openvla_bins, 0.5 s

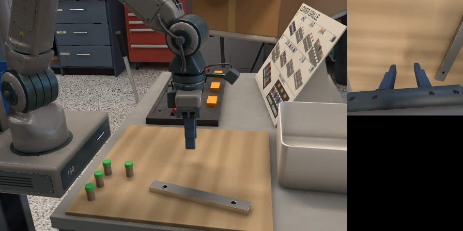R 38 49 802, 5 91 41, -11 41 -90, 38. Camera 1276, -5 -91 -41

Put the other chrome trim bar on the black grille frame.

132 170 51 130 177 151 87
